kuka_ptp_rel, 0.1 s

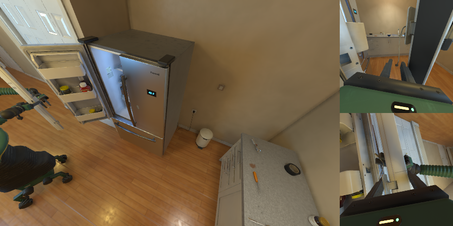R joints 61 48 97 90 1 38 -53, 586 -14 1300, 42 84 -34, -89 45 0, 72. L joints 25 41 33 73 61 64 65, 646 0 1216, 25 -94 -24, -96 -21 -19, 28. Torso joints 630. Base. Camera 1015 -1462 2131, 49 49 -72, 76 -64 8

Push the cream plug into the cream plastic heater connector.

R: GRIP(62.2)
